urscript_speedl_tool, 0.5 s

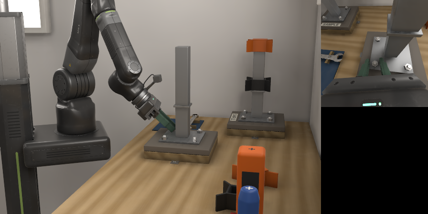R 32 372 1324, 72 70 -5, -7 0 -100, 29. Camera 438, 0 23 97, 100 1 0

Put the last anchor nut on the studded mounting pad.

speedl(in_tool([0.018, -0.059, -0.066, 0.18, 0.00, -0.17]), a=5)
rq_move(188)
